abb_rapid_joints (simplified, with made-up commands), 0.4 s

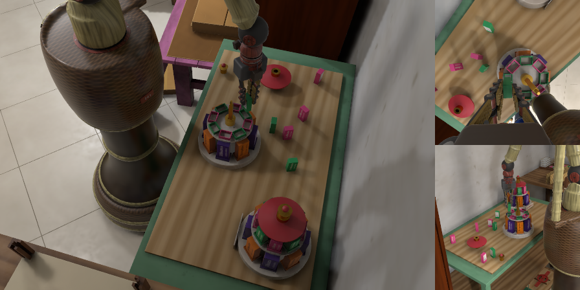R joints -22 17 39 98 0 26 42, 496 184 993, 1 0 -100, -35 -94 0, 19. Torso joints 385. Base. Camera 956 -513 1986, -35 42 -84, 76 65 0
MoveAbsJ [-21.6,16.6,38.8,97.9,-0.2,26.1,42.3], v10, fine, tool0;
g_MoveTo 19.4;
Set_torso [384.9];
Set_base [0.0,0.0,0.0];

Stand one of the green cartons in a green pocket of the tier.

MoveAbsJ [-21.4,16.4,38.9,98.2,-0.4,26.1,43.1], v10, fine, tool0;
g_MoveTo 17.8;
Set_base [0.0,-0.1,0.0];
